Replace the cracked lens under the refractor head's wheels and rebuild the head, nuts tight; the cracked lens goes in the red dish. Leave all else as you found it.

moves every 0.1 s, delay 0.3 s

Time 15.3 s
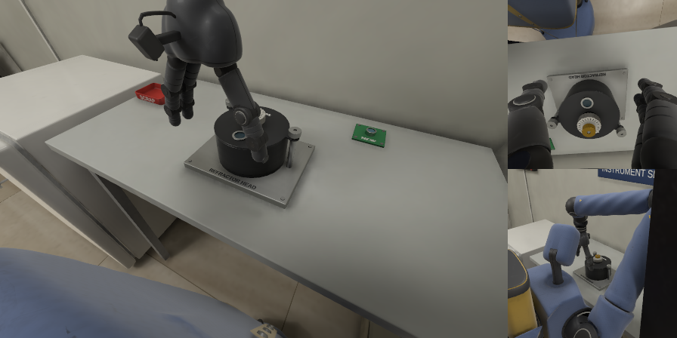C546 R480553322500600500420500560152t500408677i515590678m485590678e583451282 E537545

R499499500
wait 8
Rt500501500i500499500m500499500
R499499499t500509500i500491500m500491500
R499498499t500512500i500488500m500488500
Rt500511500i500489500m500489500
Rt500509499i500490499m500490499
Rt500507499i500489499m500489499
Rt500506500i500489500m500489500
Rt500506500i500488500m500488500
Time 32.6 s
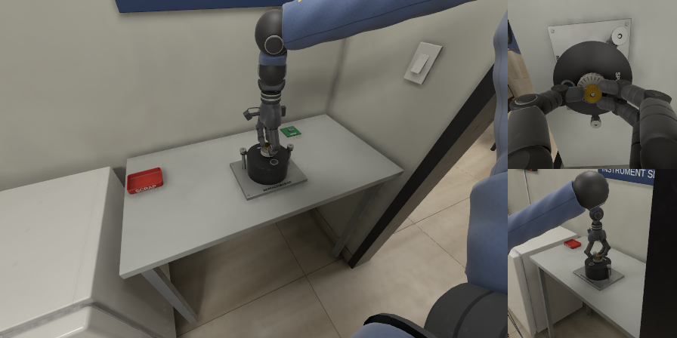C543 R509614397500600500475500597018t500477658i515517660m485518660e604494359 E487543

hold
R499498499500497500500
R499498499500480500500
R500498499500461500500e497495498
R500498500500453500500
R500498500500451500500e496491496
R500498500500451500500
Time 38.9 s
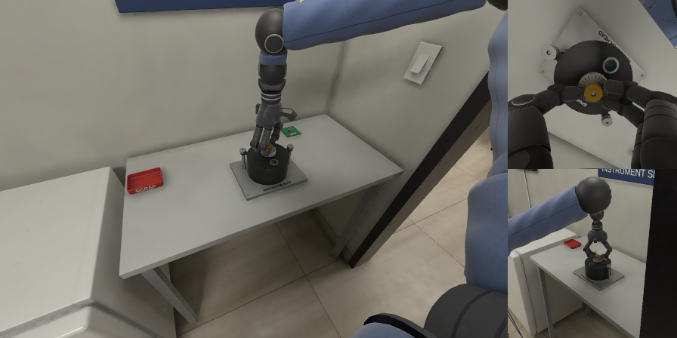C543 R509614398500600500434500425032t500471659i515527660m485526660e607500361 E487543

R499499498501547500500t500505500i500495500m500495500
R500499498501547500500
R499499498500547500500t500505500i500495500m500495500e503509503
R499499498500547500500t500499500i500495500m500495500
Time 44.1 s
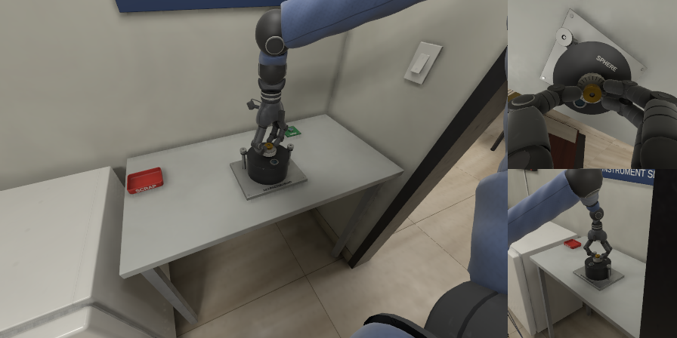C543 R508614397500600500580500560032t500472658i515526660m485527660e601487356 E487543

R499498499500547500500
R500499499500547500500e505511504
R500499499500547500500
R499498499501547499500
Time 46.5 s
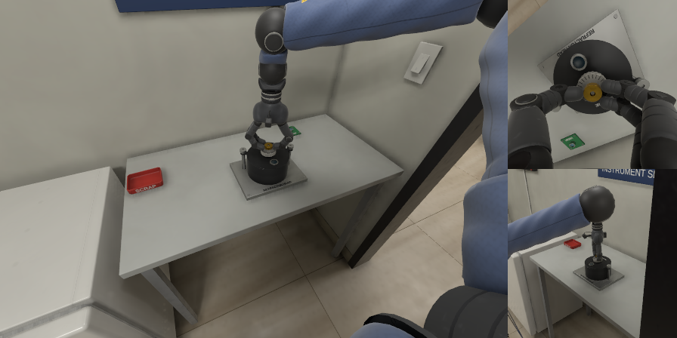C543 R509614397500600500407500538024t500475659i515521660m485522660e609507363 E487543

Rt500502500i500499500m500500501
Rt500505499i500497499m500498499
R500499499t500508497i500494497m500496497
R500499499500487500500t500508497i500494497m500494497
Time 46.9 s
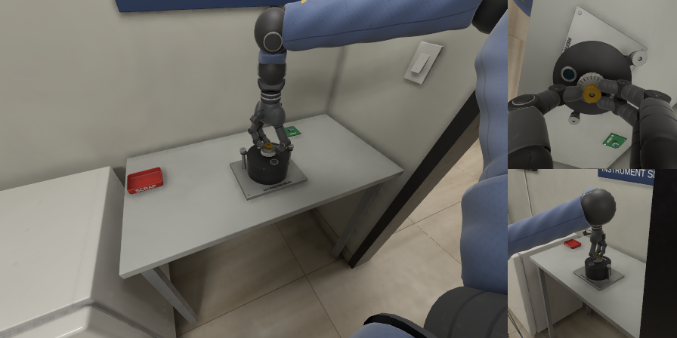C543 R509614397500600500430500571023t500473659i515519660m485518660e609508363 E487543

R500499499500468500500t500505498i500495498m500496498e499497499
R500498499500457500500t500506498i500494498m500494498
R500498500500454500500t500507497i500493498e498494498
R500498500500453500500t500508496i500492497m500493497
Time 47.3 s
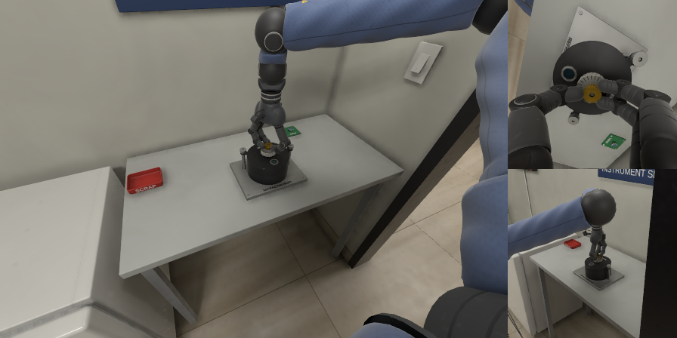C543 R509614397500600500420500560019t500476658i515518660m485518660e609507363 E487543

R499498500500452500500
R500499500500453500500t500508496e498494498
R499498500500453500500
R499498501500453500500
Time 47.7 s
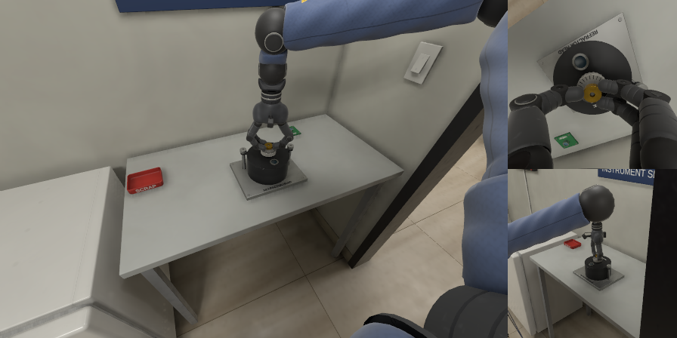C543 R509614397500600500401500485018t500476658i515517660m485517660e608504362 E487543

R499498501500453500500e497494498
R499498501500453500500
R499498501500453500500
R499498501500454500500e496492498
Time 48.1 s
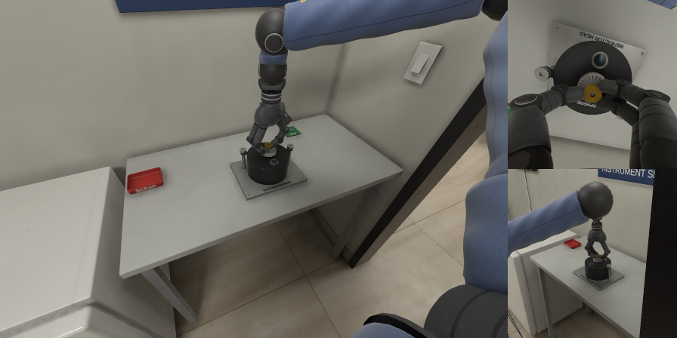C543 R509614397500600500429500430018t500477658i515518660m485518660e607501361 E487543

R498498501500453500500
R498498500500453500500
R498498500500453500500e496493498
R498498500500453500500
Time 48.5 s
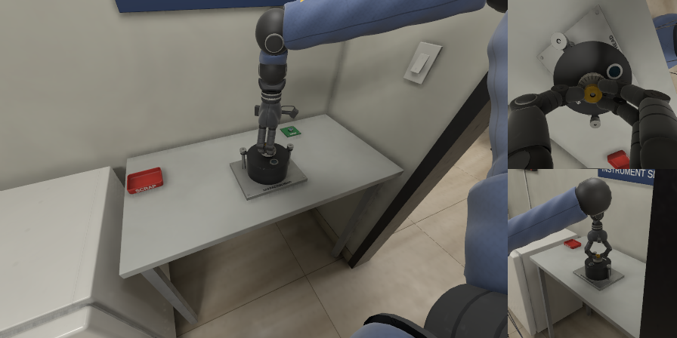C543 R509614398500600500501500400018t500477658i515518660m485518660e605497360 E487543

R498498500500453500500e496492497
R498498500500453500500
R498498500500453500500
R498498500500453500500e496492497
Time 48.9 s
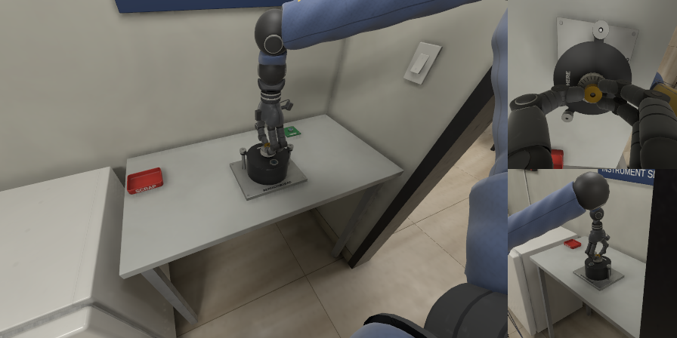C543 R509614397500600500566500425018t500477658i515518660m485518660e604494359 E487543

R498498499500453500500
R498498499500453500500e496490496
R498498499500453501500
R499498499500453500500t500507497i500491495
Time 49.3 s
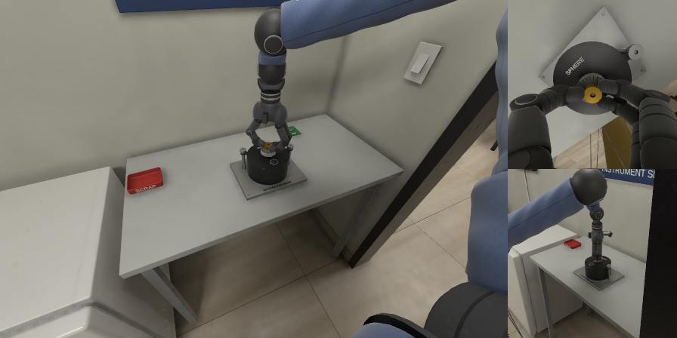C543 R509614397500600500598500478018t500477658i515517660m485518660e602490357 E487543

R499498499500453500500e495492497
R499498499499453500500t500505498i500495497m500495498
R499498499499453500500t500501500i500499500m500499500
R499498499500456500500t500499500i500501501m500501500e496492496
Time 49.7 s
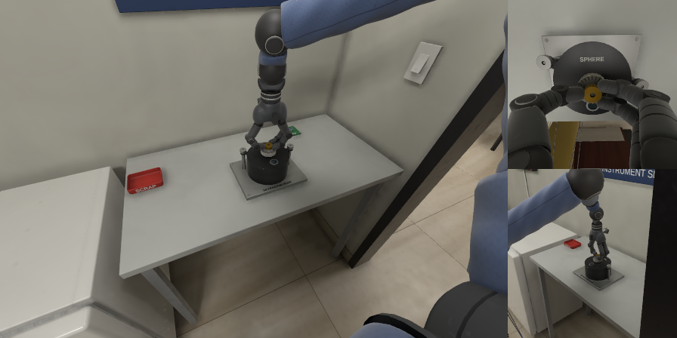C543 R508614397500600500584500555018t500477658i515517660m485518660e600485355 E487543

R500498499500472500500t500498500i500503501m500503500
Rt500497499i500504500m500504500
R500499499500499500500t500495500i500507500m500507500
Rt500495500i500507499
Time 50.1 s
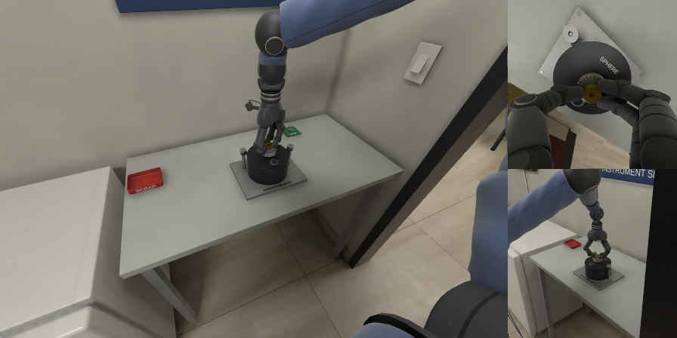C543 R508614397500600500541500591021t500475659i515518661m485519660e598481354 E487543

Rt500498501
R499498498t500501500
Ri500501500
R499498498
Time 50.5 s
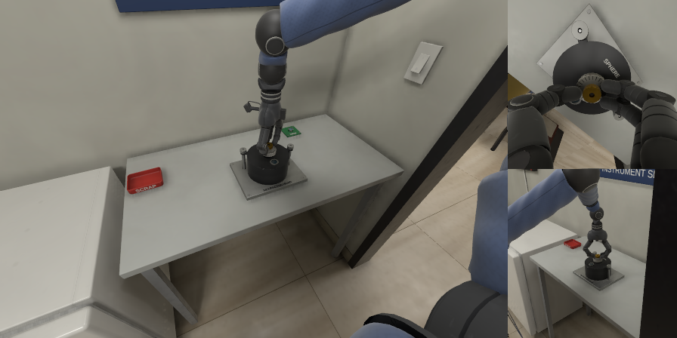C543 R509614397500600500537500593032t500470658i515525660m485525660e598482353 E487543

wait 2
R499499498500520500500e511521510
R499499498500540500500
R500500500500547500500
R498499499501547500500
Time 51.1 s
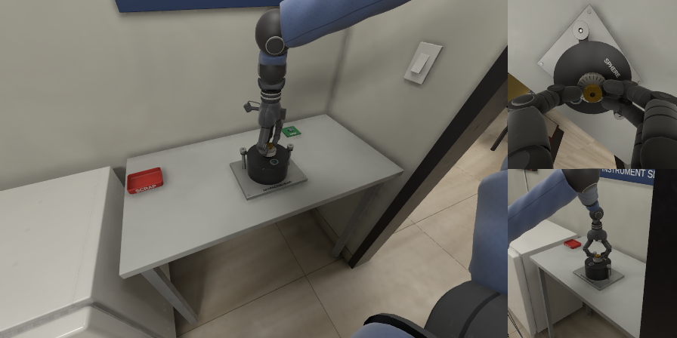C543 R509613397500600500541500591032t500472658i515526660m485526661e600484355 E487543

R498499498501546499500
R498498499500547499500e502510505
R499499499500547500500
R499499500501547500500e505510503
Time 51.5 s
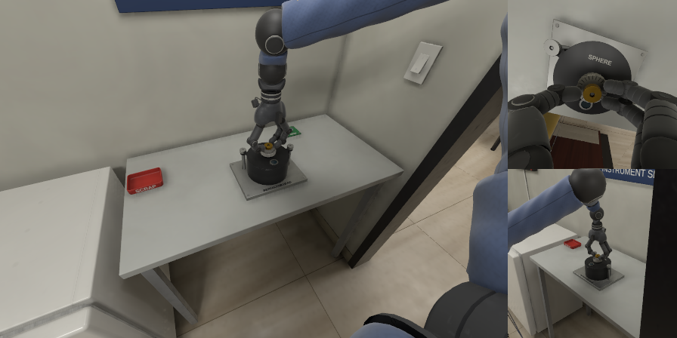C543 R508614397500600500590500543032t500472658i515526660m485526661e603491357 E487543

R500499500501546500500
R499498499500545500500e500501501
R499499499500544500500
R499498499500544500500e502506502
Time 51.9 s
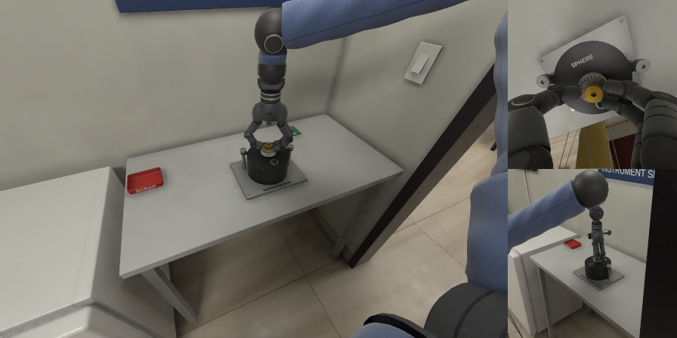C543 R508613397500600500594500465032t500472658i515526660m485526661e604495359 E487543

R500499499500546500500
R500498499501547499500
R500499499501547499500e502509504
R499499498500547500500
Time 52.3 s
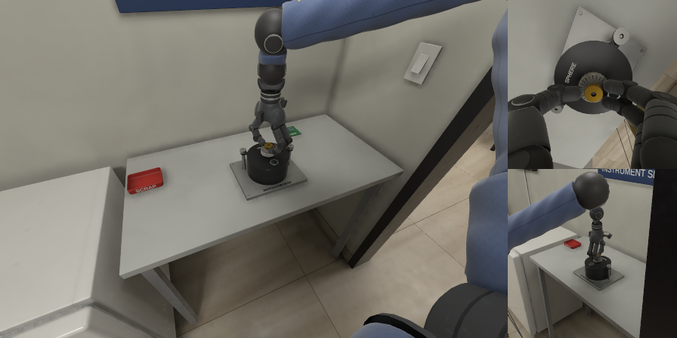C543 R509613397500600500558500419032t500472658i515526660m485526661e605496359 E487543

R499499498500547500500e504509503
R500499499500546500500
R500498499501547500500e503509503
R500499498500547500500
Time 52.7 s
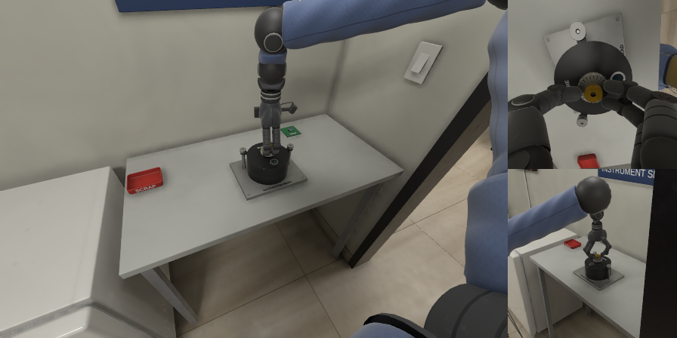C543 R509613397500600500490500400032t500472658i515526660m485526661e606499361 E487543

R499499498500547500500e502509503
R500499499500547499500
R499498498500547499500e502508503
R499499498501546500500t500501500i500499500m500499499
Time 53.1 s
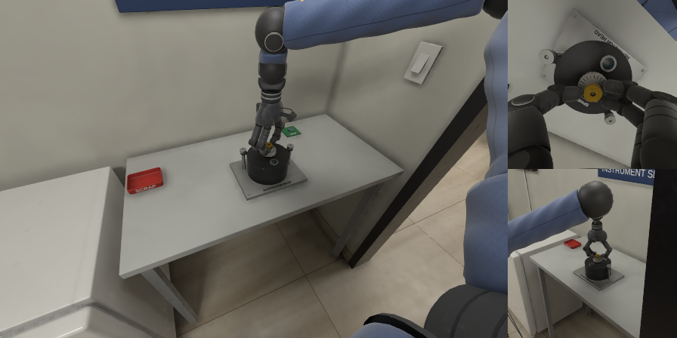C543 R509614397500600500427499431032t500472658i515526660m485526661e608503362 E487543

R499499498501546500500t500505500i500495500m500494499e503508502
R499498498500547500500
R499498498500547500500t500504500i500495500m500495500e501503501
R499499499500546500500t500498500i500495500m500496500e498491497
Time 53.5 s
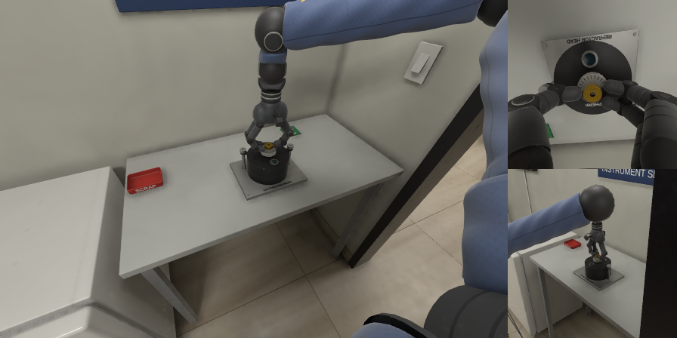C543 R509614397500600500400500495031t500472658i515526660m485526660e608506362 E487543

R499498499501540500500i500495500m500496500
R499498498501524500500i500495500m500501500
Ri500495500m500501500
Rt500503499i500499499m500498499
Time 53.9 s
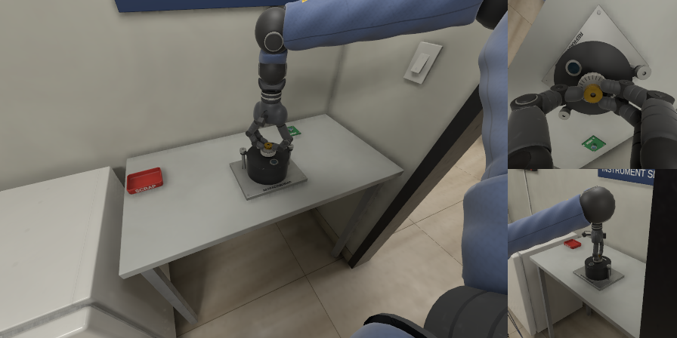C543 R509613397500600500425500566023t500474659i515519660m485519660e608504362 E487543

Rt500507498i500497498m500495498
Rt500510497i500495497m500492497
R500498499500495500500t500508497i500494497e499497499
R499498499500478500500t500505498i500495498m500494498
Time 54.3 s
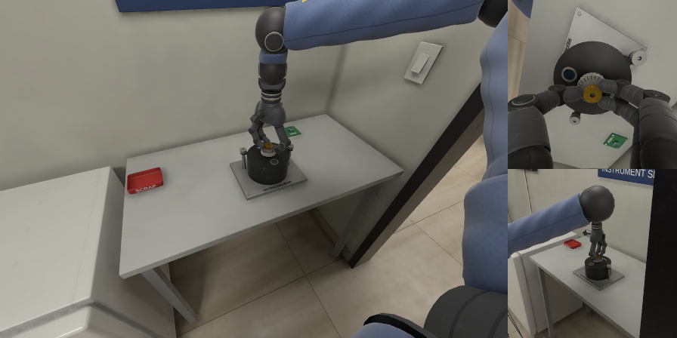C543 R509613397500600500430500571022t500474658i515517660m485520660e608505362 E487543

R499498499500461500500t500506498i500494498m500494498
R500498500500454500500t500507497m500493498e498495498
R500498500500453500500t500508496i500493497m500493497
R499498499500453500500e498494498
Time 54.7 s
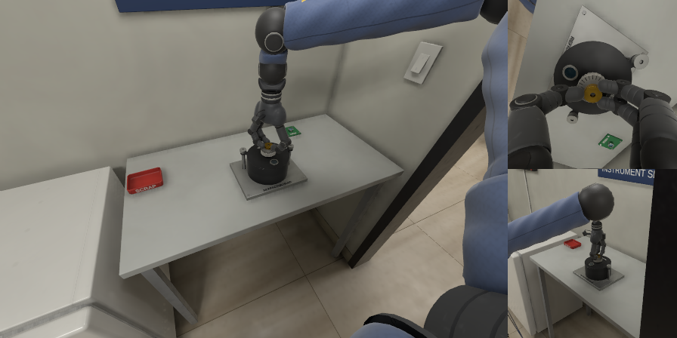C543 R509614397500600500415500553019t500476658i515517660m485519660e608503362 E487543

R499499500499453500500
R499498500500453500500e497494498
R499498500500453500500
R499498500500453500500e497493498
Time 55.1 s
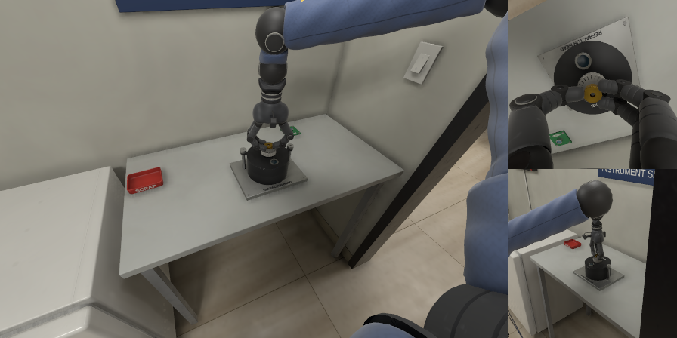C543 R509614397500600500403500476018t500476658i515517660m485518660e607500361 E487543

R499498500500453500500
R498498500500453500500
R498498500500453500500e495493498
R498498499500453500500
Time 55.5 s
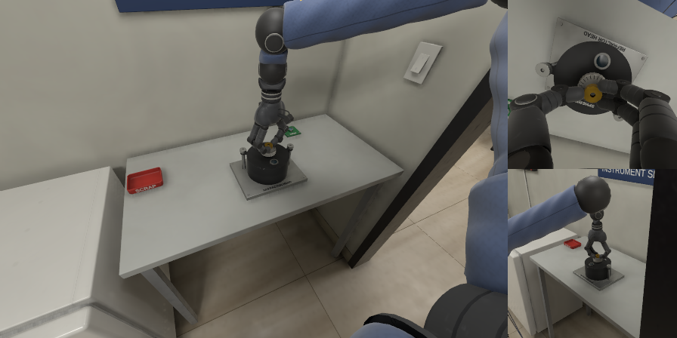C543 R509614397500600500435500424018t500477658i515517660m485518660e605496359 E487543

R498498499500453500500e495492497
R498498499500453500500
R498498499500453500500e496492497
R498498499500453500500
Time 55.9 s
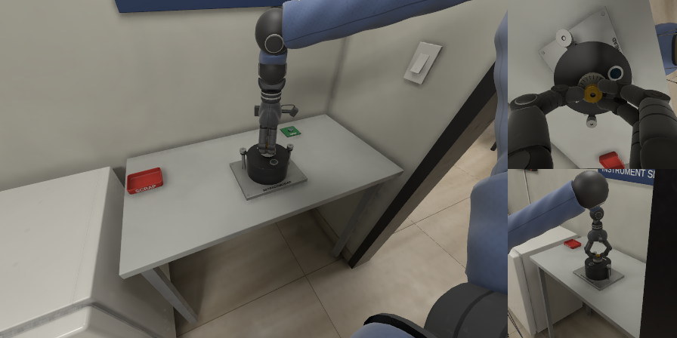C543 R509614397500600500501500400018t500477658i515517660m485518660e603492358 E487543

R498498499500453500500
R498498499500453500500e495491497
R498498498500453500500
R498498498500453500500
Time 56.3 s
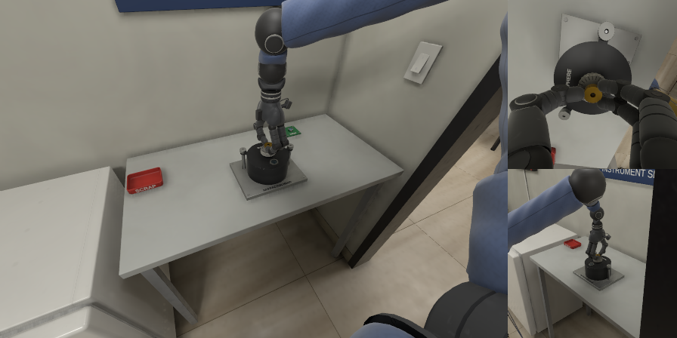C543 R509613397500600500566500425018t500477658i515517660m485518660e602489357 E487543

R499499498500453500500e496492496
R499498498500454500500
R499498498500453500500
R500499498500452500500e495491496
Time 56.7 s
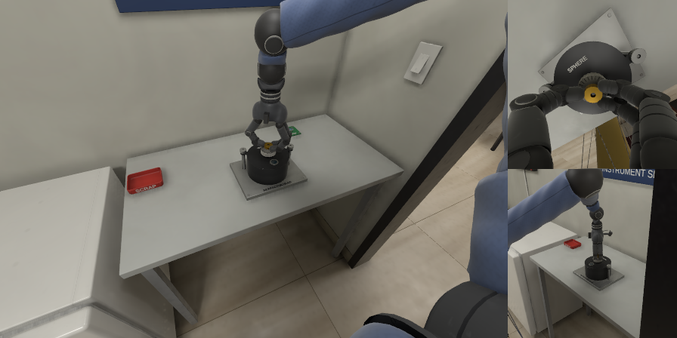C543 R508613397500600500599500487018t500477658i515517660m485518660e599484355 E487543

R500498498500451500500
R500497498500452500500
R500496499499453500500e494491496
R500496499499465500500e494491496
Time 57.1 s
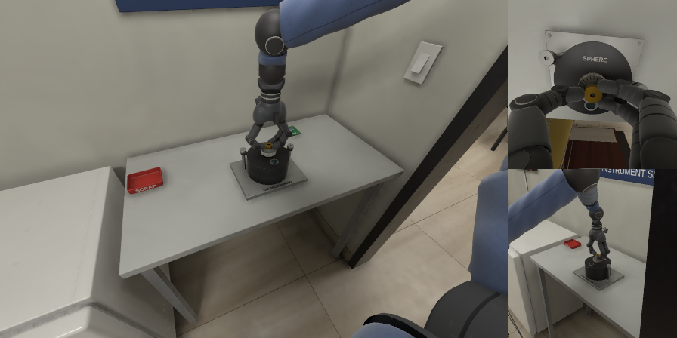C543 R509613397500600500577500564018t500477658i515517660m485518660e597479352 E487543

R499496498500485500500e498497498
hold
Rt500506498i500495498
R500499499500500500500t500505498i500496498m500494497
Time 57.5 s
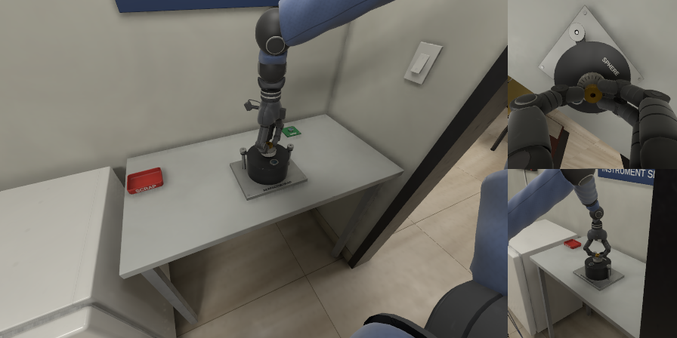C543 R509613397500600500538500593018t500477658i515517660m485518660e595476350 E487543

R499499499m500494498
R499497499
R499492499e508508503
R499484498e515513504
